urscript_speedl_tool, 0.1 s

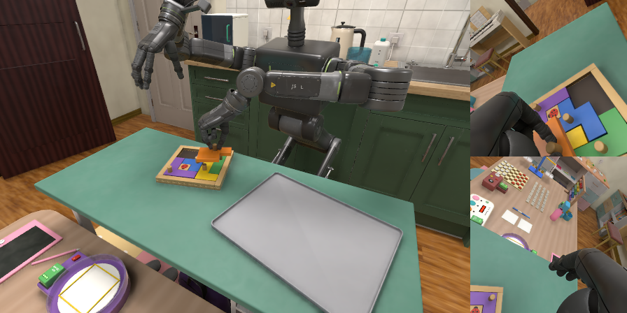R -192 177 669, 0 100 0, -63 0 -77, 96, tips 15 -12 123, 21 106 124, 4 106 125, -13 107 122, -28 104 102. L -64 364 638, -1 100 -1, 100 1 -9, 3, tips 15 -32 124, 16 -56 126, 7 -45 63, -10 -42 57, -21 -40 55. Camera 460, 0 53 85, 100 0 0

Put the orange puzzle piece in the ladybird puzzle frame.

speedl(in_tool([-0.005, -0.001, 0.000, 0.00, 0.00, 0.00]), a=5) # right
rq_move(0) # right
set_thumb([0.000, 0.000, 0.000]) # right
set_index([0.000, 0.000, 0.000]) # right
set_middle([0.000, 0.000, 0.000]) # right
set_ring([0.000, 0.000, 0.000]) # right
set_little([0.000, 0.000, 0.000]) # right
speedl(in_tool([0.159, -0.174, 0.022, -0.03, 0.00, 0.41]), a=5) # left
rq_move(254) # left
set_thumb([0.000, 0.000, 0.000]) # left
set_index([0.000, 0.000, 0.000]) # left
set_middle([0.000, 0.000, 0.000]) # left
set_ring([0.000, 0.000, 0.000]) # left
set_little([0.000, 0.000, 0.000]) # left
